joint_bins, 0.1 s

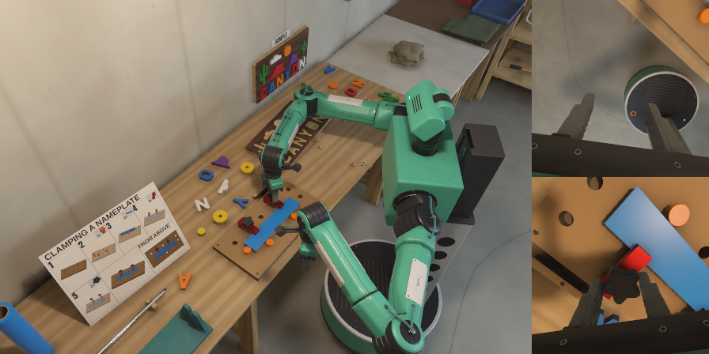R joints 86 16 -84 95 88 -94 -125, 552 24 85, -1 2 -100, -40 92 2, 44. L joints 120 78 -97 128 -72 104 -130, 402 368 218, 1 2 -100, -4 -100 -2, 62. Torso joints 577. Base. Camera 428 1086 1397, 9 -66 -75, -99 -14 0

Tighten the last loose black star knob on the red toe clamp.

127 128 129 128 127 127 169 78 128 128 128 128 128 128 128 144 128 128 128 128
